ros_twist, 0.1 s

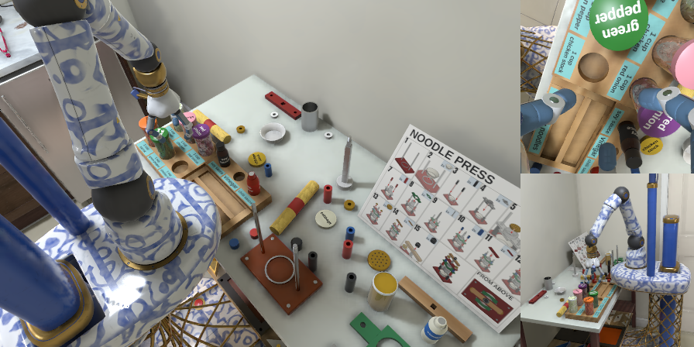R 276 272 168, 1 1 -100, 100 -8 1, 64, tips 0 -40 146, 35 20 146, -34 20 147. Base. Camera 41 -524 878, 34 54 -77, 77 -63 -10

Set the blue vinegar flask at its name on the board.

twist: {linear: {x: 0.071, y: -0.235, z: -0.008}, angular: {x: 0.00, y: 0.00, z: 0.00}}
gripper: {position: 0.056}
thumb: {thumb_x: 0.000, thumb_y: 0.000, thumb_z: 0.000}
index: {index_x: 0.000, index_y: 0.000, index_z: 0.000}
middle: {middle_x: 0.015, middle_y: -0.018, middle_z: -0.003}
cmd_vel: {linear: {x: 0.000, y: 0.000}, angular: {z: 0.00}}
